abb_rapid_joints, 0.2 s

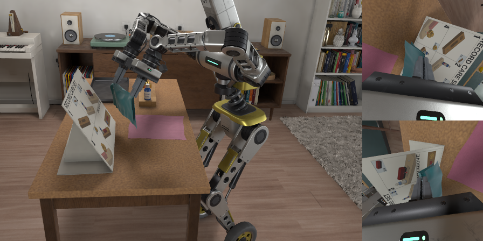R joints 121 35 -109 102 -94 69 -16, 534 -123 217, 52 4 -85, -85 10 -52, 2. L joints 129 22 -118 93 -85 66 -28, 549 93 234, 52 3 -85, 85 -11 52, 2. Torso joints 334. Base. Camera 1065 1218 691, -50 -76 -42, -85 53 5
T_ROB_R: MoveAbsJ [120.7,34.6,-109.0,101.8,-93.9,69.2,-16.3], vmax, fine, tool0;
T_ROB_R: g_MoveTo 2.4;
T_ROB_L: MoveAbsJ [128.5,22.4,-118.2,93.1,-85.0,66.2,-28.0], vmax, fine, tool0;
T_ROB_L: g_MoveTo 2.2;
Set_torso [334.1];
Set_base [0.0,0.0,0.0];

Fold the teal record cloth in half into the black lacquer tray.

T_ROB_R: MoveAbsJ [120.8,34.8,-109.0,102.1,-94.0,69.2,-16.2], vmax, fine, tool0;
T_ROB_R: g_MoveTo 3.7;
T_ROB_L: MoveAbsJ [128.6,22.2,-118.2,93.0,-85.0,66.3,-27.9], vmax, fine, tool0;
T_ROB_L: g_MoveTo 1.8;
Set_base [0.0,0.0,-5.1];
